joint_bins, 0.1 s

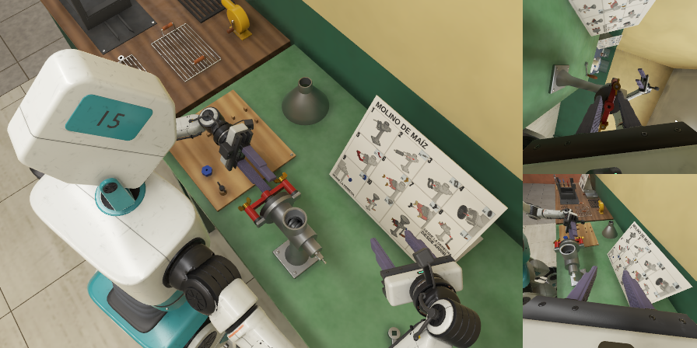R joints -29 71 76 97 -60 104 -41, 341 -468 1156, 49 59 -64, 77 -64 0, 60. L joints 32 23 -49 97 -58 57 40, 359 -117 993, -25 -97 0, 42 -11 90, 36. Torso joints 362. Base. Camera -42 -536 2096, 33 36 -88, 62 -78 -9

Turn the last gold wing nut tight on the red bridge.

128 128 128 128 128 128 128 120 127 128 126 125 130 128 133 71 128 128 128 128
